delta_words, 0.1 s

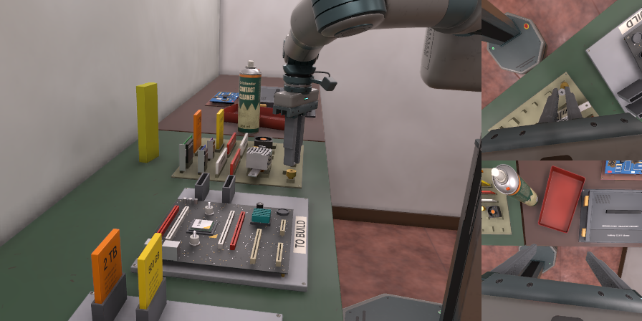R 247 140 1633, 0 100 0, 27 0 96, 128. L 135 356 1049, -1 100 0, -60 -1 -80, 17. Base. Camera 411, 1 33 95, 100 -3 0

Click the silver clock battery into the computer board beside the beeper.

R right 0 L left 7 near 42 cw 12 close 17 B500500500
